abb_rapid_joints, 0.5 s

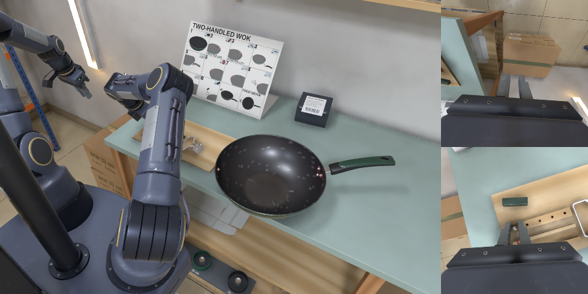R joints -34 79 30 63 -80 69 -80, 520 202 36, 47 -11 -87, -23 -97 0, 16. L joints 29 20 -8 97 -3 37 -38, 455 472 102, 31 -1 -95, 3 100 0, 18. Torso joints 528. Base. Camera -159 -480 746, 64 37 -67, 50 -86 0
T_ROB_R: MoveAbsJ [-33.6,78.7,30.1,63.4,-80.0,69.0,-79.7], vmax, fine, tool0;
T_ROB_R: g_MoveTo 16.2;
T_ROB_L: MoveAbsJ [28.6,20.4,-7.8,97.0,-2.9,36.9,-38.2], vmax, fine, tool0;
T_ROB_L: g_MoveTo 17.5;
Set_torso [528.3];
Set_base [0.0,0.0,0.0];

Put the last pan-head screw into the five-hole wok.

T_ROB_R: MoveAbsJ [-33.6,78.8,30.1,63.3,-80.0,69.0,-79.8], vmax, fine, tool0;
T_ROB_R: g_MoveTo 12.2;
Set_base [0.0,0.1,0.0];
